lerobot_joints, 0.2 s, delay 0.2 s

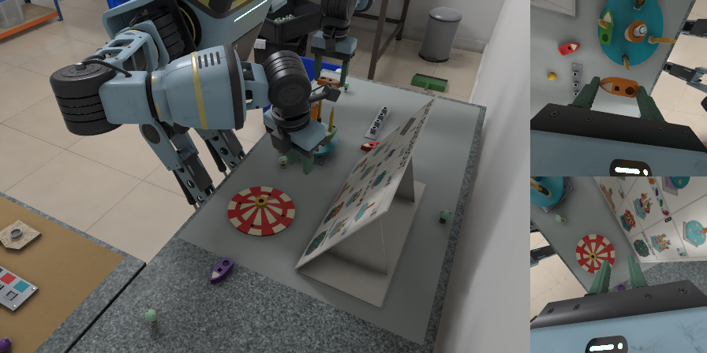R joints 136 72 -106 110 -73 81 -34, 457 -344 1030, 7 25 -97, 95 -33 -2, 30. L joints 126 30 -98 126 -82 82 4, 359 85 987, 0 -1 -100, -100 1 0, 65. Torso joints 435. Base. Camera 685 -930 1549, -35 66 -66, 88 47 0
{"right_j1.pos": 135.8, "right_j2.pos": 71.5, "right_j3.pos": -105.8, "right_j4.pos": 109.9, "right_j5.pos": -72.7, "right_j6.pos": 80.9, "right_j7.pos": -33.8, "right_grip.pos": 28, "left_j1.pos": 125.8, "left_j2.pos": 30.0, "left_j3.pos": -97.8, "left_j4.pos": 125.7, "left_j5.pos": -82.4, "left_j6.pos": 82.2, "left_j7.pos": 3.7, "left_grip.pos": 59, "t1.pos": 435.0, "forward.pos": 0.0, "left.pos": 0.0, "turn_left.pos": 0.0}

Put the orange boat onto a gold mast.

{"right_j1.pos": 135.8, "right_j2.pos": 71.6, "right_j3.pos": -105.8, "right_j4.pos": 109.9, "right_j5.pos": -72.7, "right_j6.pos": 80.9, "right_j7.pos": -33.9, "right_grip.pos": 28, "left_j1.pos": 126.6, "left_j2.pos": 28.7, "left_j3.pos": -96.8, "left_j4.pos": 127.1, "left_j5.pos": -81.3, "left_j6.pos": 82.4, "left_j7.pos": 6.8, "left_grip.pos": 50, "t1.pos": 434.9, "forward.pos": -0.1, "left.pos": -0.2, "turn_left.pos": 0.0}
